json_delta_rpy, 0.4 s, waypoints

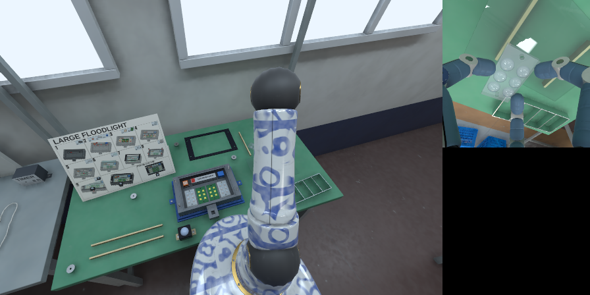R 419 -230 886, 1 -3 -100, 9 -100 3, 48, tips 0 -35 136, 26 17 135, -26 17 135. Base. Camera 14 129 1605, 61 -19 -77, -29 -96 0

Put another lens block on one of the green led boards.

{"arm": {"position": {"x": -9.2, "y": 142.2, "z": 24.8}, "rotation": {"roll": -1.0, "pitch": 0.2, "yaw": -2.7}, "grip": 0.24, "thumb": {"thumb_x": 0.0, "thumb_y": 4.7, "thumb_z": -1.3}, "index": {"index_x": -1.3, "index_y": -2.7, "index_z": -0.6}, "middle": {"middle_x": 1.5, "middle_y": -2.7, "middle_z": -0.9}}, "base": {"forward": 0.0, "left": 0.2, "turn_left": 0.0}}
